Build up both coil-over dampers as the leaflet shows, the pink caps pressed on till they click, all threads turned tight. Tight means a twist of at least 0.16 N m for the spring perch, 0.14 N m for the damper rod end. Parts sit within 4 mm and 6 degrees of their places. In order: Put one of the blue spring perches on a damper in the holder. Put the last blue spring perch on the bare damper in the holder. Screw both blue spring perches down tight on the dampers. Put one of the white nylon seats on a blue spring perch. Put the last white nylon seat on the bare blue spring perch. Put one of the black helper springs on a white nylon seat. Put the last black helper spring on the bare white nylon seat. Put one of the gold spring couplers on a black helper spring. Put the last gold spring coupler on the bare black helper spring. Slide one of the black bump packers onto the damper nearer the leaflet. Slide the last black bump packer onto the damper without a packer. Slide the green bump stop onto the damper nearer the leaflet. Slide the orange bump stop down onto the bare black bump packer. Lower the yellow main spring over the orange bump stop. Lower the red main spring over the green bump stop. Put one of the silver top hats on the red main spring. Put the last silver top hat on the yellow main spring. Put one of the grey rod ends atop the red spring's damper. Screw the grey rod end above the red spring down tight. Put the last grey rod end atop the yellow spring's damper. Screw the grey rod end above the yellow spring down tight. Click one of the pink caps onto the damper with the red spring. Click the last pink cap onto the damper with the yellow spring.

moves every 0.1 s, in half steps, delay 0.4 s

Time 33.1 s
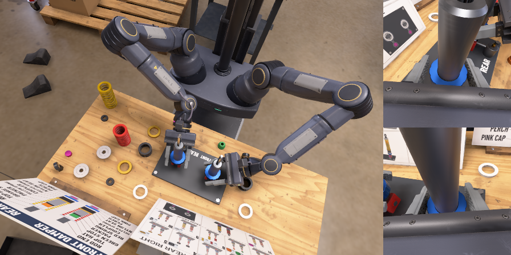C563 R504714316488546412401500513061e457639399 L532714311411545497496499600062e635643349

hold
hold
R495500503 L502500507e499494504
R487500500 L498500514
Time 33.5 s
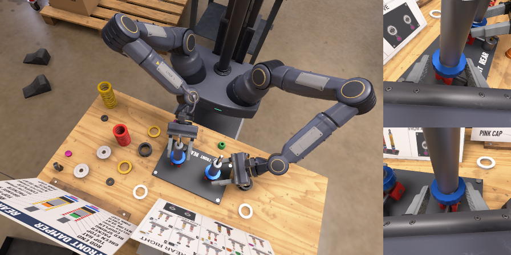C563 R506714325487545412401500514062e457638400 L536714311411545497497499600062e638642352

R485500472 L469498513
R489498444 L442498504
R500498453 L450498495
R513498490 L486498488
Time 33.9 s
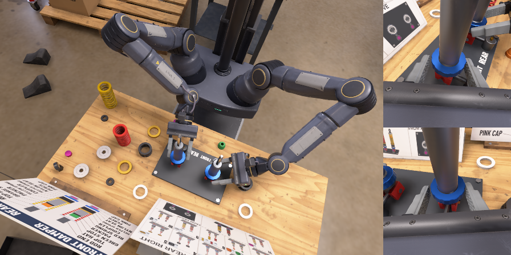C563 R505714325488545412401500514061e457638401 L536714311411545497496499600061e638641352

R519498534 L530498492
R513498560 L559498497
R503498549 L548498508
R490500515 L514500514
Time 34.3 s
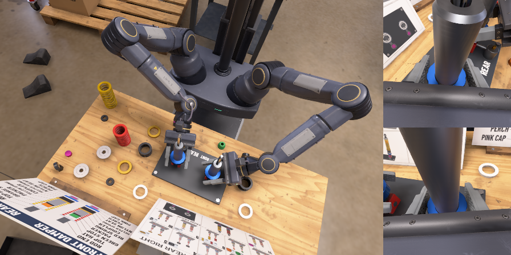C563 R504714316488546412401500514062e457640399 L528714311411545497496499600062e634643348

R483500473 L470500511
R488498446 L442498504
R500498456 L451498496
R513500487 L486498488
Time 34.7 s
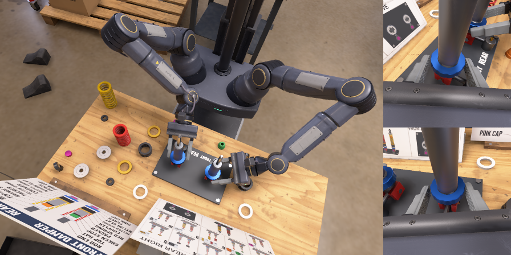C563 R504714324488545412401500513061e456638401 L536714312411545497496500600061e638641353

R517498533e510490501 L532498490
R513498560 L560498500
R503498549 L550498508
R490498515 L513500513
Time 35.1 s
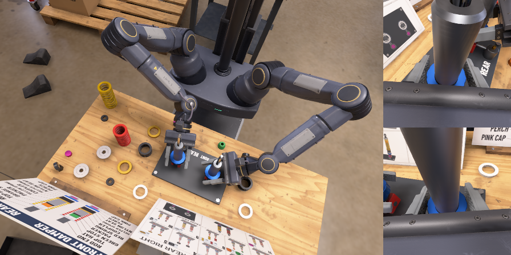C563 R504714316488546412401500514061e457640399 L528714311411546497496499600061e634643349

R483500473 L468500510
R488500446 L442498504
R499500457 L454498496
R513498487 L486498488
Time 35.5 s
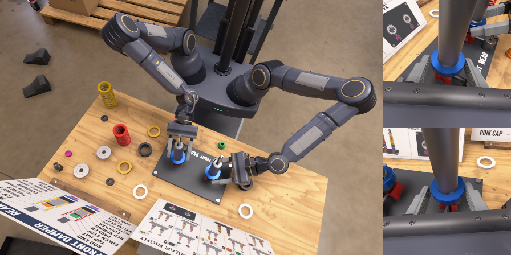C563 R505714325488545412401500513061e457638401 L536714312411545497496499600061e638641352

R519496534 L532498490e508492509
R513498560 L558498499e524486525
R503498549 L549498507e524490525
R492500516 L515500513e509496510
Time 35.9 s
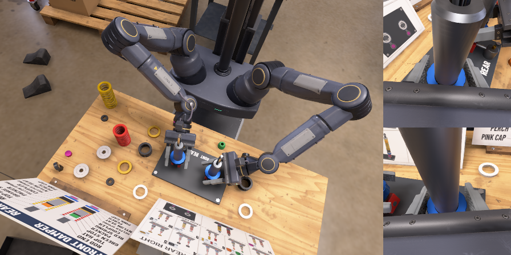C563 R504714316488546412401500514061e457640399 L528714311411546497496499600061e635643349

R483500473 L470500511
R488498446 L442498504
R500498456 L453498494
R512498489 L486498488
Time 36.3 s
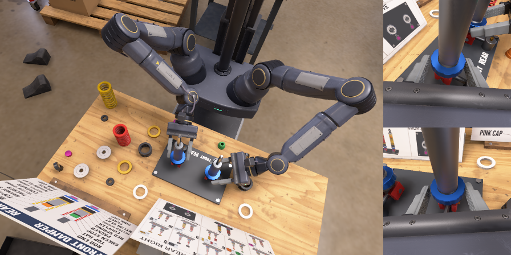C563 R505714324488545412401500513061e456638401 L536714312411545497496499600061e638641353

R517498533 L532498490
R513498560 L560498500
R503498549 L552500507
R490500515 L515500513
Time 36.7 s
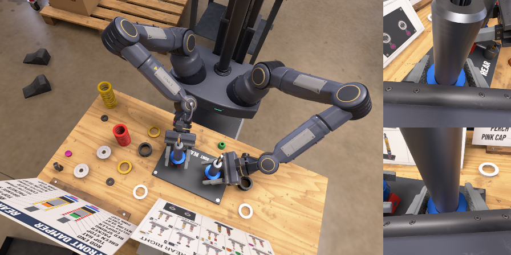C563 R504714316488546412401500514061e457640398 L528714311411545497496499600062e634643348

R485502474 L470500511
R488500446 L442498504
R499498457 L453498494
R512498489 L486498488
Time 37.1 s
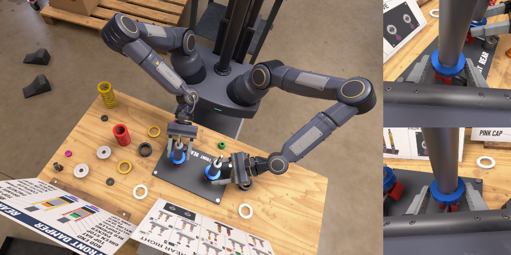C563 R505714325488545412401500513061e457638401 L536714312411545497496499600061e638641352

R518498531 L532498490
R513498560 L561498499
R502498551 L552500507
R490500515 L514500514
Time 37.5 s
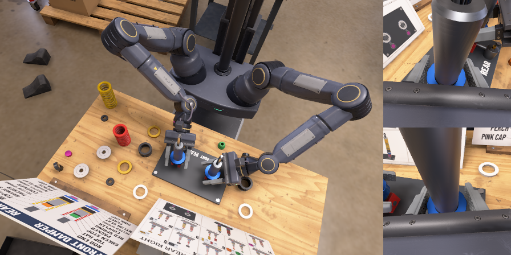C563 R504714316488545412401500514062e457640398 L528714311411545497496499600062e634643348

R486500473e499500502 L469500513
R488498446e505506488 L442498504
R500498456 L453498494
R512498489 L487498487
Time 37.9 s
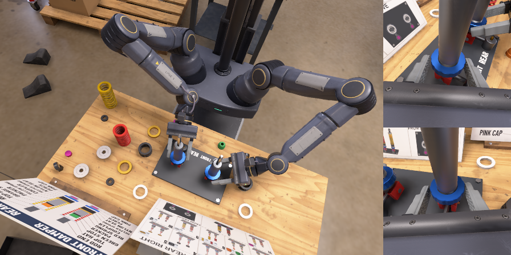C563 R504714324488545412401500513061e456639401 L536715312411545497496499600061e638642352

R517498533 L530498492
R513498560 L558498499500498500486e522486526
R503498549 L540498502
R490500518 L505498504
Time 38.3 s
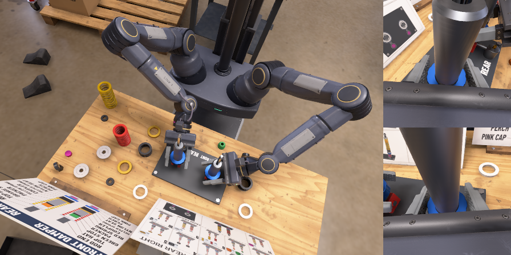C563 R504714316488546412401500514062e458640398 L528715311411545497496499600062e634643348

R483500473 L492500504
R486500444
R500500456
R512498489 L497500500497502500500
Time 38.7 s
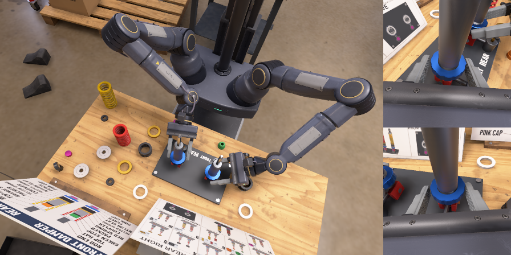C563 R505714325488545412401500513061e457638401 L535714311411545496495499600061e637641352

R518496531 L496498502499512502500
R513498560 L496498502499522502500
R505498551 L495498503498528499500
R492500516 L496498505498528499500
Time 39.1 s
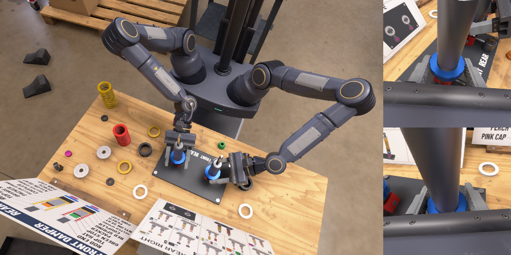C563 R504715316488546412401500514061e457640399 L534714311411545497496499600057e637641351

R483500473 L497500503500518500500
R488500446 L502500501
R500500456
R513500487
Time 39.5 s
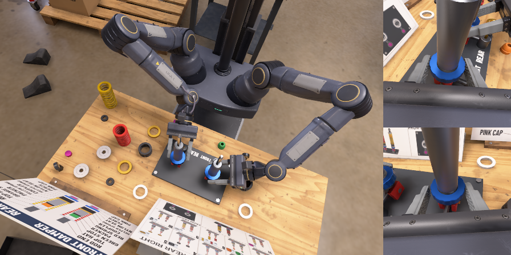C563 R505714325488545412401500513061e457638400 L534714312412546510511500599057e634642349

R517498530 L503500500500502500500
R514498558
R510496547
R507498519
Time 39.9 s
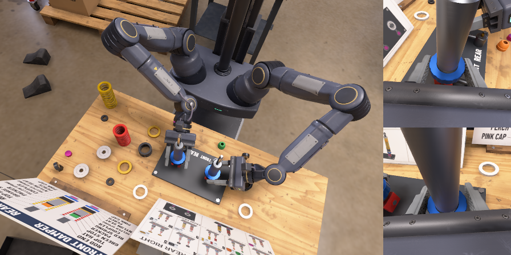C563 R504715317488545412401500514062e457640398 L533714312412545514516500599057e633643347

R506498505
hold
L502500501500504500500
R496500505 L502500501500514500500
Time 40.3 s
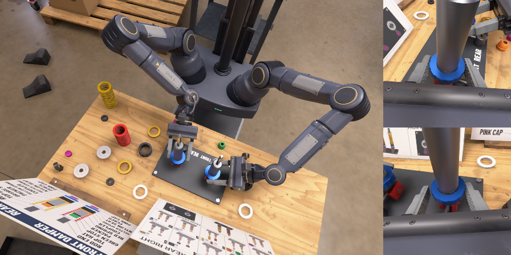C563 R505715324487545412401500514062e457639400 L533714312412545514516500599057e633643347

R489500501 L503500503500524500500
R485500472e496500502 L503500503500528500500
R489498444e505506488 L503500503500526500500
R499498455 L500500503500518500500
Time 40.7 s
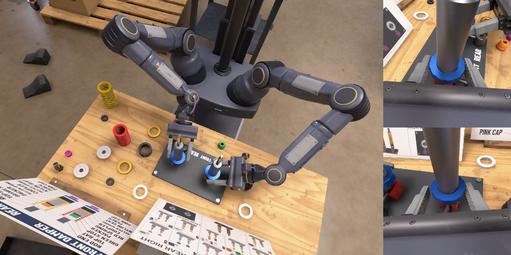C563 R505715325488545412401500514061e457639400 L534714312413545518520500598057e632644346

R512498489
R516498531
R515498560
R513498547
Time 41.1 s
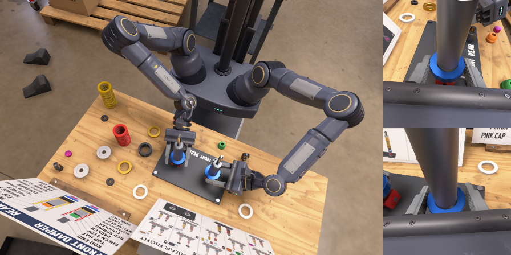C563 R504715316488546412401500513061e457640399 L534714313417545533537499593056e628647342

hold
hold
R506498502
L499500502498500499510
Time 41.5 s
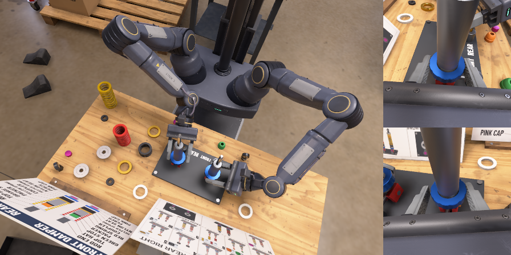C563 R505715324487545412401500514062e457638400 L534714313417545533537499593055e628647342

R496498505 L498498499498496499506
R487498500 L498498499500494500500
R485498472 L498498499500494500500
R489500444 L499498502498494499500
R500500456 L502498501498484499500
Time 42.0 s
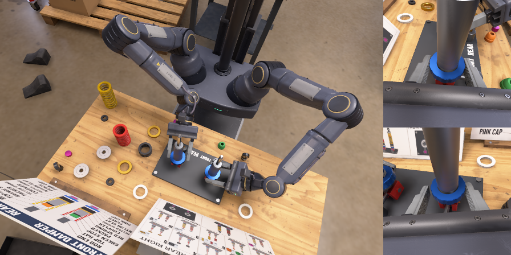C563 R505715324487545412401500514062e457638400 L534715313417545533537499593055e628647342

R512498486 L505498504499472502500
R517496533 L509498505499468502500
R514498558500500500487 L510498503500466500500
R508498538 L509496502500466500500
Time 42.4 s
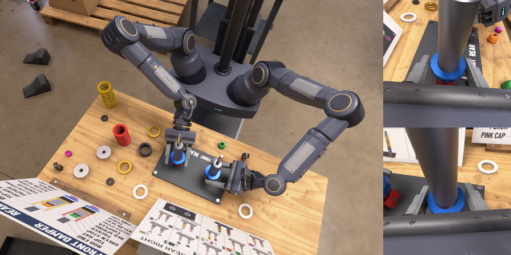C563 R503715317488546412401500513061e456639400 L534714312416546528532500595061e629646343

R496498502 L505498504500468500500
R499498492 L476500504500480500500
L446500502
R499498492 L453498494
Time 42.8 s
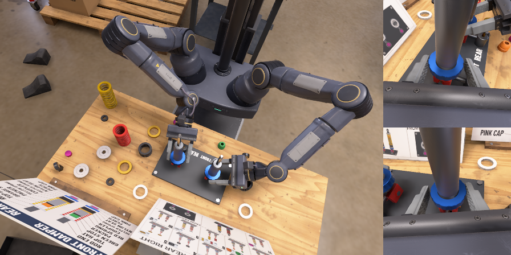C563 R505715323487546412401499514058e457639400 L535714312411545504505500600062e636642351

L483498489
R499498492498510499500 L529500490
R499498492498522499500 L557500500500500500500
R498498493499528502500 L549500507
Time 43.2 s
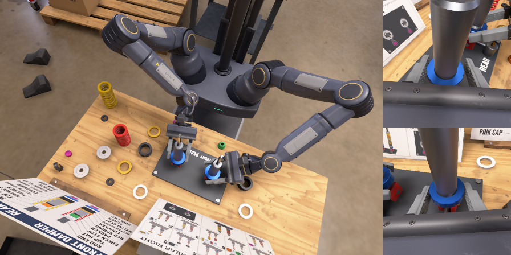C563 R505715323487546412401499514057e457638400 L529714311411545496495500600061e635643349

R498498496499526502500 L517500514
R498498499498516499500 L473498514
L444498505
L453498494
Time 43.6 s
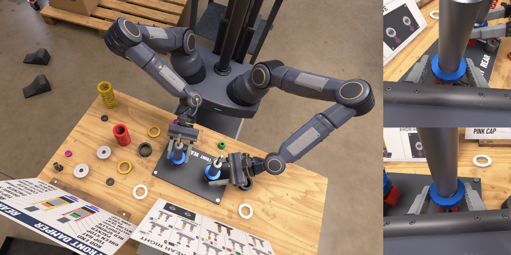C563 R504715323479546414403500524057e459639397 L535715311411545496495500600062e637642351

L486498488
L530498489e504490511
L558498499
L550498508
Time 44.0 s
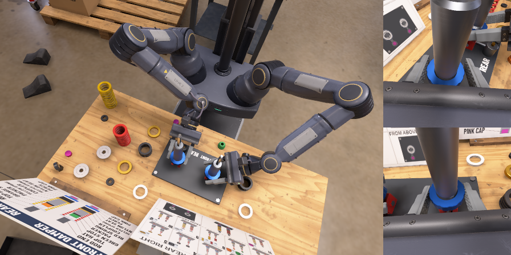C563 R504715322470546416406500533056e463640393 L528715311411545496496500600061e635643348

L520498514
L471498513
R502498501500500500500 L442500504
L453498494
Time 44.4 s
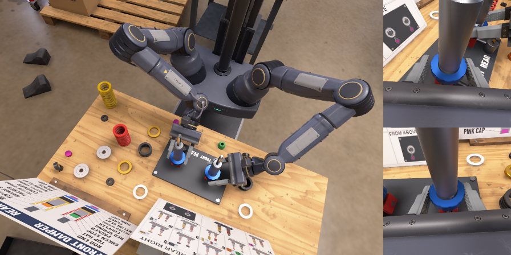C563 R504715322470546416406500533056e463640393 L536715311411545496495500600061e637641352

L485498487
L532498490
L558500499500500500486
L541500503
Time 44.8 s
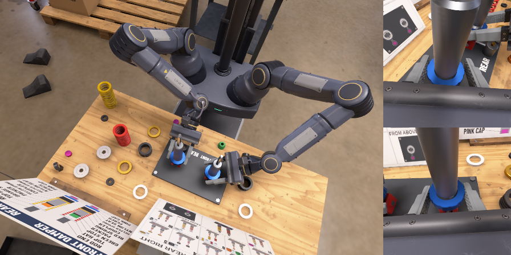C563 R504715322470546416406500533056e463640393 L528714311411545496496500600061e634642349

L506500505
L491498505
hold
hold
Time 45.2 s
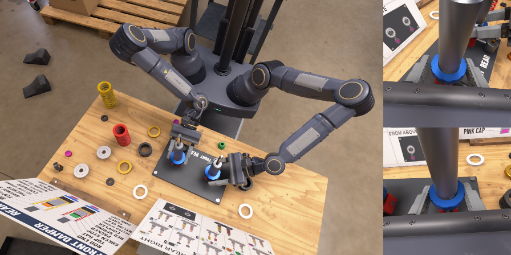C563 R504715322470546416406500533056e463640393 L535715311411545496496500600062e636642351

L497498500500500500500
L496498502500510500500
L496498502500522500500
L496498505500530500500
L499498504500528500500
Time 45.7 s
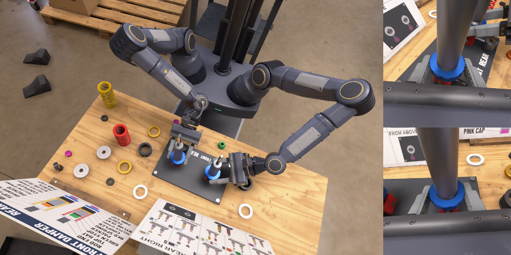C563 R504715322470546416406500533056e463640393 L534715311411545497496500600056e637641351

L500498503500518500500
L502498501
hold
hold
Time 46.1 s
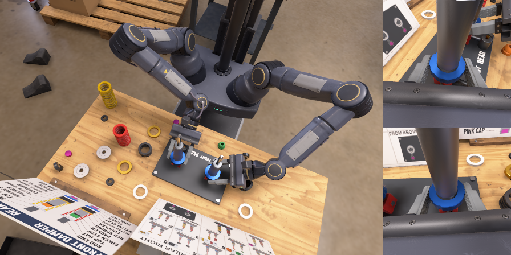C563 R504715322470546416406500533056e463640393 L533715312411545508509500600057e634642349

R500498500500512500500 L502498501499514502500
R499498502500524500500 L503498503499526502500
R499498502500528500500 L503498503500530500500
R500498503499526502500 L503498503500526500500
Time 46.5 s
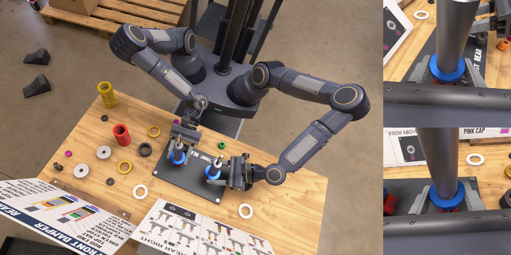C563 R504715322470546416406500533056e463640393 L533715312412545514516499599057e632643347

R500498503499518502500 L500498503500518500500
hold
hold
R503498500500496500510 L500498500500496500510
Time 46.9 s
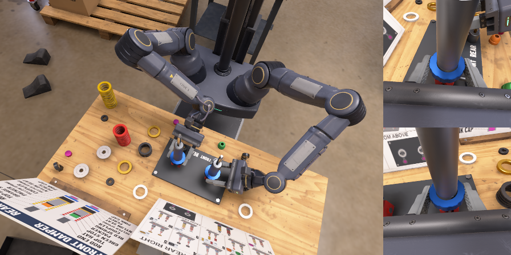C563 R503715322455546423413500550056e470642388 L534715313416545531534500594056e629646343

R503498500500494500505 L498498499500492500505
hold
R503498500500494500500 L500498500500494500500
R503498503500482500500 L502498501500484500500
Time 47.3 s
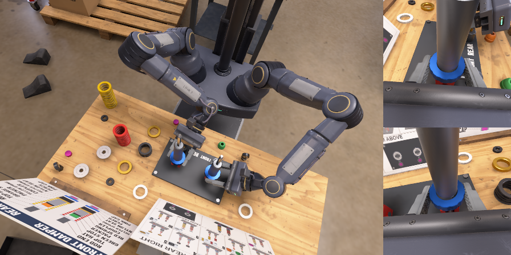C563 R503715322454546424415500552056e470642387 L534715313417545533537500593056e628647342

R498498509500472500500 L505498504500474500500
R499498510500466500500 L507496504500466500500
R499500510498466499500 L509498502498466499500
R499498510498466499500 L509498502498466499500
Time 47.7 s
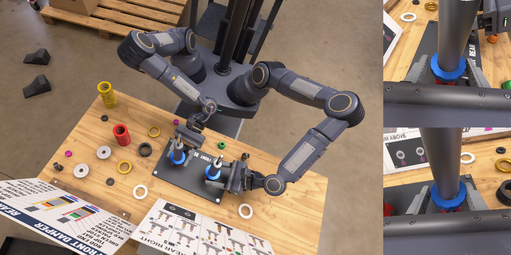C563 R504715322459546421411500546061e468641389 L534715312415545527529499596061e630645344

R499498507500468500500 L505498504500468500500
R494498479500480500500 L475498505500480500500
R491498451 L446498502
R499500455500500500500 L453498494
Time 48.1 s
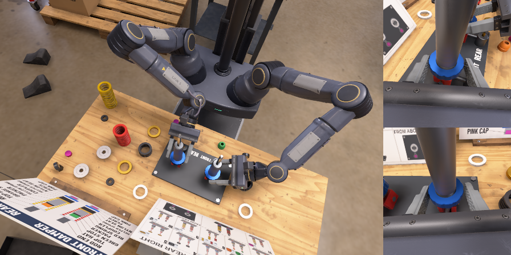C563 R504715323478545414403500525062e462639395 L535714312411545507508500600061e634642349

R513500487 L481500489e482502485
R517498533 L528498492e505494507
R513498560 L558498499e524488525
R503498549 L553498508
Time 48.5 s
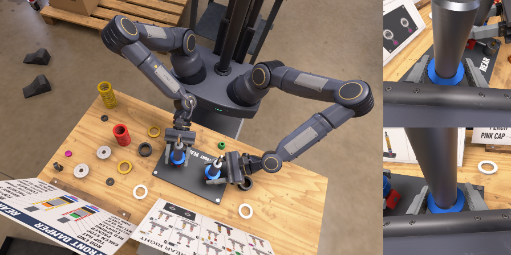C563 R503715317488545412401500513061e456639400 L529714312411546496495500600061e636642350

R489498517 L523498514
R483498473 L471498513
R486500444 L441500503500500500500
R499500455 L450498495
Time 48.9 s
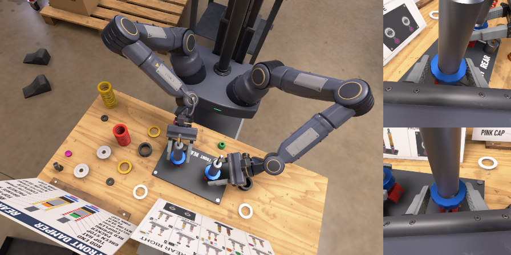C563 R505715324488545412401500513061e457638400 L536715311411545496496500600061e637641352

R512498489 L483498489
R517496533 L530498492
R513498560 L558498499
R503498549 L552498507
